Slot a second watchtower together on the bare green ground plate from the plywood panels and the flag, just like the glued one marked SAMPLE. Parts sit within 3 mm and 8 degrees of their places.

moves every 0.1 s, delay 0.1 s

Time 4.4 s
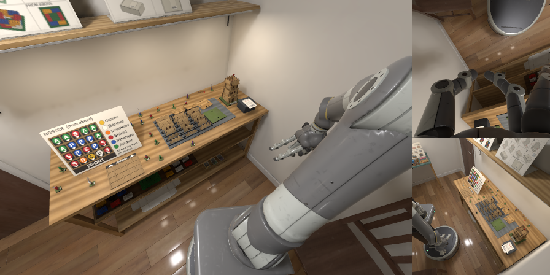C550 R613653353500600500400500491014t500480676i530624657m500517678r470624657e564529287

R500501500e496509497
Re497507498
hold
R500501500e499504499
hold
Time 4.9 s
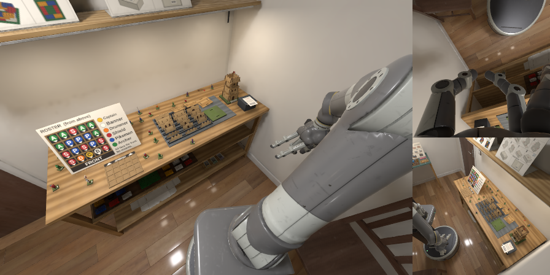C550 R613648353500600500400500491015t500480676i530625657m500518678r470625657e562528285

hold
hold
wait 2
R499500501
R497500502500501500500
R494501504500502500500
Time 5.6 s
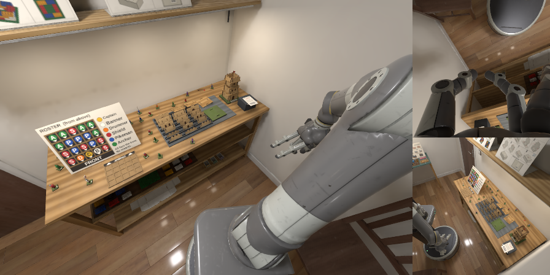C550 R613647353500600500400500491015t500480676i530625657m500518678r470625657e561528285

R492502506500503500500
R489502508500503500500
R487502509500504500500
R484502510500505500500
R481502512500505500500
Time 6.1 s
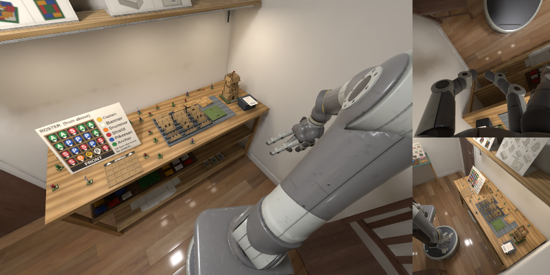C550 R607648357500600500400500497015t500480676i530625657m500518678r470625657e560528286

R478503513500506500500
R475503514500507500500
R473503514500507500500
R471504514500508500500
R468504514500509500500
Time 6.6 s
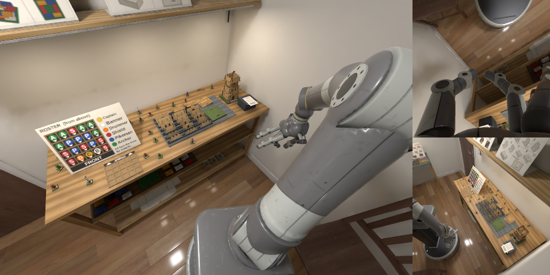C550 R596649363500600500400500508015t500480676i530625657m500518678r470625657e558528289

R466504514501509500500
R464504513501510500500
R461505512500511501500
R459505511500510501500
R458505510500510500500
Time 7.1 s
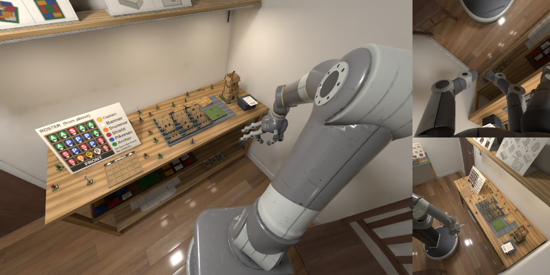C550 R575652372500600500404500529015t500480676i530625657m500518678r470625657e553528293

R457504508500511500500e485500505
R455505506501512500500
R454505504501512500500
R454505501500512501500
R454505500500512501500
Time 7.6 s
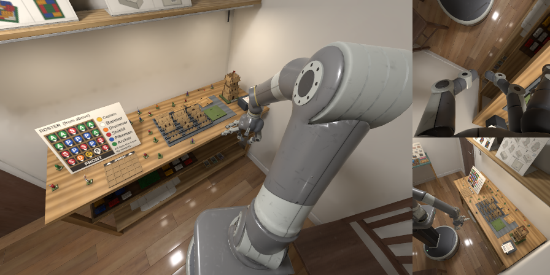C550 R550655375501600500413501550015t500480676i530625657m500518678r470625657e546528295

R454505498500512501500
R454505495500512500500
R455505493500512500500
R456505491501512501500
R458505489501511501500
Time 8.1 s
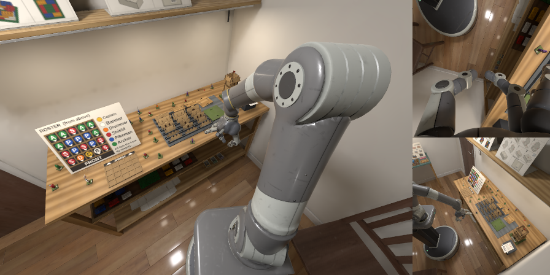C550 R525658374501600499428501569015t500480676i530625657m500518678r470625657e539528297

R459504488500511501500
R461504487500511501500
R463504486500511500500
R465504484500510500500e485499498
R467504483500510501500
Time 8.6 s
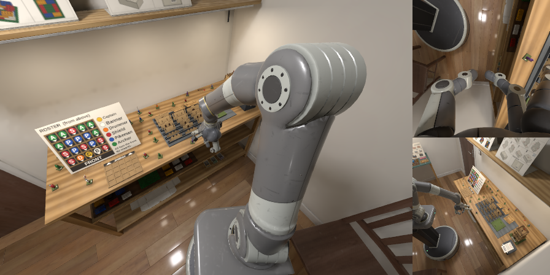C550 R502660367501600500445500583015t500480676i530625657m500518678r470625657e532528297

R469504483500509501500
R472503484500509501500
R474503484500508501500
R477503484500507500500
R480503485500507500500
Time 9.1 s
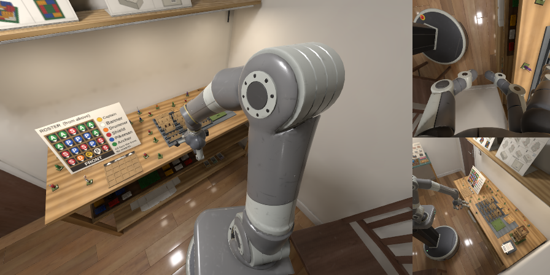C550 R485663357500600500461500592015t500480676i530625657m500518678r470625657e526528295

R482502486500507501500
R484502487500506501500
R486502488500504500500
R488502490500504500500
R491501492500503500500
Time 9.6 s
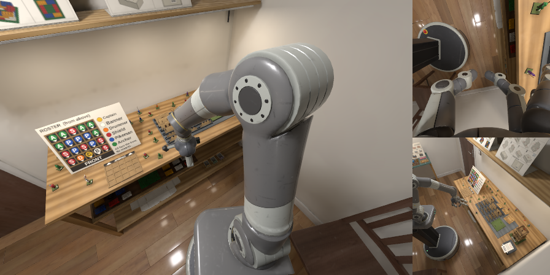C550 R475664350500600500472500596015t500480676i530625657m500518678r470625657e522528294

R494501494500502500500
R496500496500502501500
R497500498
R499500499
hold
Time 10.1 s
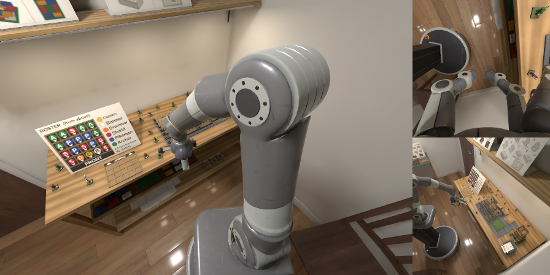C550 R472664347500600500477500597015t500480676i530625657m500518678r470625657e521528293

hold
B500500499
B503500493
B508500481
B514500468
R501500502499500500500 B519499456
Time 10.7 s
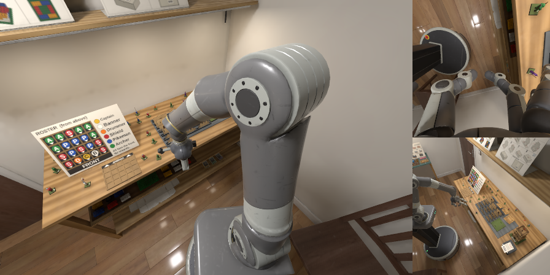C550 R472664347500600501476499597015t500480676i530625657m500518678r470625657e521528294

R501500501 B523499445
B526499438
R501500501 B529498432
R501500501 B531498427
R501500501500501500500 B531498428
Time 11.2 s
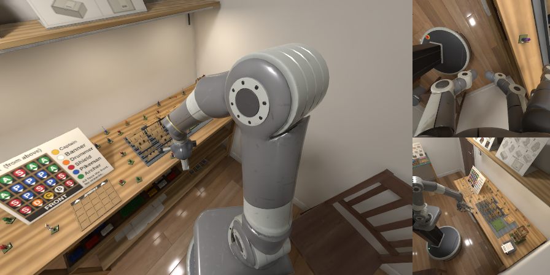C550 R472664347500600500476500597015t500480676i530625657m500518678r470625657e522528294

B531498429
B529498433
B526498440
B522499449
B518499460
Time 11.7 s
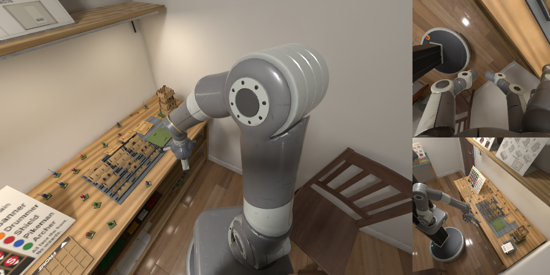C550 R472665347500600500477500597015t500480676i530625657m500518678r470625657e521528293

B512499471
R500500499 B507499484
R499500498500499500500 B506500495
B514500500
B526500501
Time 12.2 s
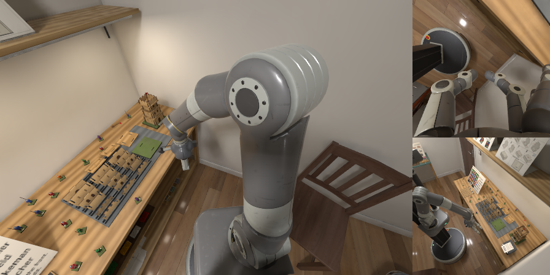C550 R472664347500600500477500597015t500480676i530625657m500518678r470625657e521528294

B532500501
B525500502
R500499498
B501500500
B500500499
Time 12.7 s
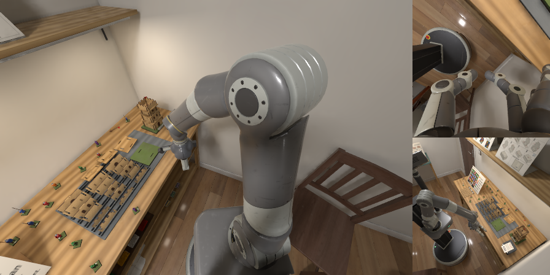C550 R472665346500600499476501597015t500480676i530625657m500518678r470625657e521528293

B502500499
B504500499
B505500499
B505500500
B505500500
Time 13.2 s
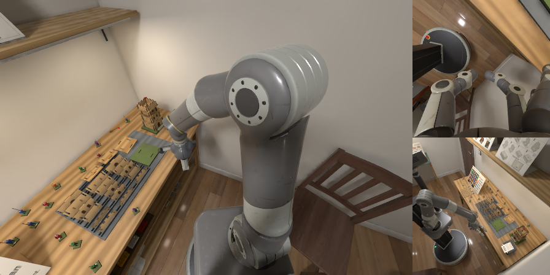C550 R472664347500600500476500597015t500480676i530625657m500518678r470625657e521528294

B506500500
B507500500
B508500501
B509500501
B509500500
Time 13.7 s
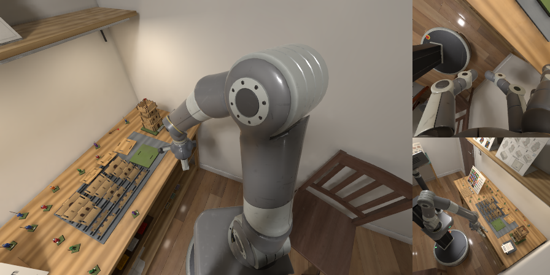C550 R472665347500600500476500597015t500480676i530625657m500518678r470625657e521528294

B509500500
B510500500
B511500500
B511500500
B510500500
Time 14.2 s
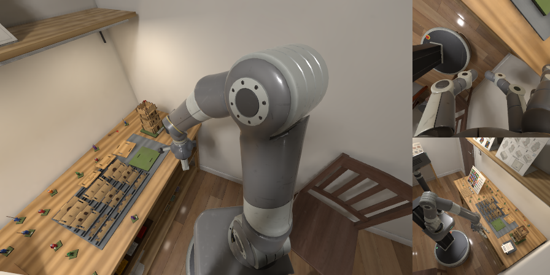C550 R472665347500600500476500597015t500480676i530625657m500518678r470625657e521528294

B510500500
B510500500
B510500500
B510500500
B510500500
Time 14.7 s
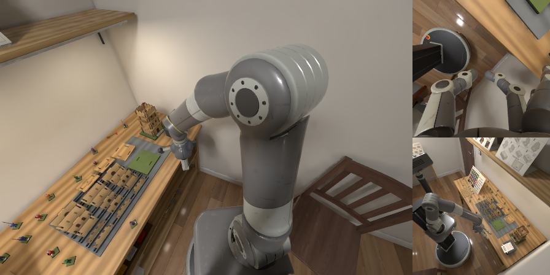C550 R472665346500600500476500597015t500480676i530625657m500518678r470625657e521528294

B510500501
B509500501
B509500500
B508500500
B508500500
